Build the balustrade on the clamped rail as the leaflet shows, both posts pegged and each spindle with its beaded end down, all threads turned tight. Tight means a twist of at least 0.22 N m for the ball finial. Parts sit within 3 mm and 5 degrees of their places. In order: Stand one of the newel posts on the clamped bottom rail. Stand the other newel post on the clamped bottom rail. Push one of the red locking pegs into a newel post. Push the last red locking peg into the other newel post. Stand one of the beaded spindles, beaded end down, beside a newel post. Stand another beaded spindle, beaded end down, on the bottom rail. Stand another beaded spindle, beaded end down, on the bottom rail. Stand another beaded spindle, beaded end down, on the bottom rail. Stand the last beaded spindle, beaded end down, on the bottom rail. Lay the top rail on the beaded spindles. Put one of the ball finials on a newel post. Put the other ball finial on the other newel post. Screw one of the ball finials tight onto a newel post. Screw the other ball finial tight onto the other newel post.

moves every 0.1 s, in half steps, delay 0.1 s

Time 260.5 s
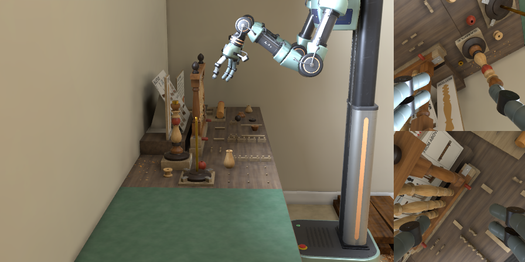C515 R545574876458590504575533557069t500456646i512543646m488543646e638562868 L528574742459591507442480421069t500544646i512458646m488457647e619562725

hold
hold
hold
R503498500
hold
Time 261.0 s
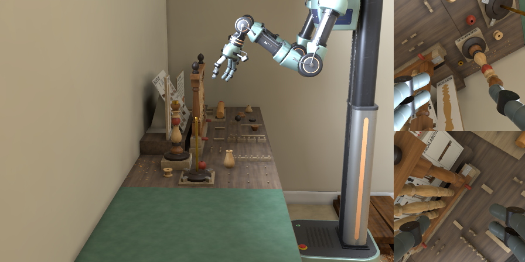C515 R545574876458590504575533557069t500456646i512543646m488543646e637562869 L528574742459591507442480421069t500544646i512458646m488457647e619561725

hold
hold
hold
hold
hold
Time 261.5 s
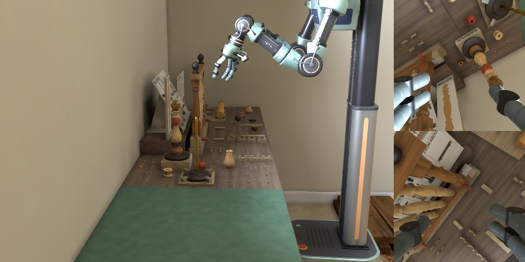C515 R545574876458590504575533557069t500456646i512543646m488543646e638562869 L528574742459591507442480421069t500544646i512458646m488457647e619561725

done
